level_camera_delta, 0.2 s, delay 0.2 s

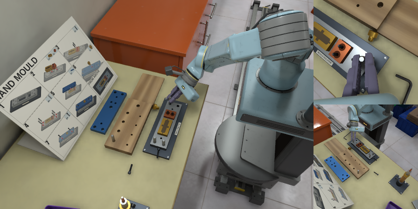R 49 723 603, -64 70 -31, -43 1 90, 8. Camera 1520, 0 79 62, 100 1 0

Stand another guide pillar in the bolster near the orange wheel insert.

R500514499501500499493
